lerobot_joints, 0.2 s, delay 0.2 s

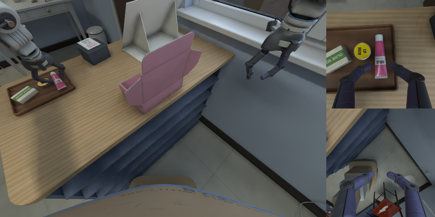R joints 134 28 -131 84 -75 37 -130, 446 -321 1016, 0 -1 -100, -4 -100 1, 29, tips 0 -23 146, 0 23 146. L joints 110 37 -127 58 -65 6 -116, 556 496 911, 28 25 -93, 66 -75 0, 41, tips 0 30 146, 0 -28 147. Torso joints 453. Base. Head 0 54. Camera 99 1 1311, 58 0 -82, 0 -100 0
{"right_j1.pos": 134.0, "right_j2.pos": 27.8, "right_j3.pos": -131.5, "right_j4.pos": 84.2, "right_j5.pos": -75.4, "right_j6.pos": 37.5, "right_j7.pos": -130.1, "right_grip.pos": 23, "right_thumb_x.pos": 0.0, "right_thumb_y.pos": -23.2, "right_thumb_z.pos": 146.4, "right_index_x.pos": 0.0, "right_index_y.pos": 22.5, "right_index_z.pos": 146.5, "left_j1.pos": 110.3, "left_j2.pos": 36.7, "left_j3.pos": -126.8, "left_j4.pos": 58.5, "left_j5.pos": -65.3, "left_j6.pos": 6.1, "left_j7.pos": -115.5, "left_grip.pos": 33, "left_thumb_x.pos": 0.0, "left_thumb_y.pos": 29.5, "left_thumb_z.pos": 146.3, "left_index_x.pos": 0.0, "left_index_y.pos": -28.5, "left_index_z.pos": 146.7, "t1.pos": 452.5, "forward.pos": 0.0, "left.pos": 0.0, "turn_left.pos": 0.0, "pan.pos": 0.0, "tilt.pos": 54.5}

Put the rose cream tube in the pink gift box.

{"right_j1.pos": 134.0, "right_j2.pos": 27.8, "right_j3.pos": -131.4, "right_j4.pos": 84.3, "right_j5.pos": -75.4, "right_j6.pos": 37.4, "right_j7.pos": -130.0, "right_grip.pos": 23, "right_thumb_x.pos": 0.0, "right_thumb_y.pos": -23.5, "right_thumb_z.pos": 146.4, "right_index_x.pos": 0.0, "right_index_y.pos": 22.9, "right_index_z.pos": 146.6, "left_j1.pos": 105.4, "left_j2.pos": 35.2, "left_j3.pos": -127.5, "left_j4.pos": 53.1, "left_j5.pos": -61.0, "left_j6.pos": 7.0, "left_j7.pos": -117.2, "left_grip.pos": 33, "left_thumb_x.pos": 0.0, "left_thumb_y.pos": 30.1, "left_thumb_z.pos": 146.2, "left_index_x.pos": 0.0, "left_index_y.pos": -28.5, "left_index_z.pos": 147.1, "t1.pos": 452.6, "forward.pos": -0.1, "left.pos": 0.1, "turn_left.pos": 0.0, "pan.pos": 0.0, "tilt.pos": 54.5}
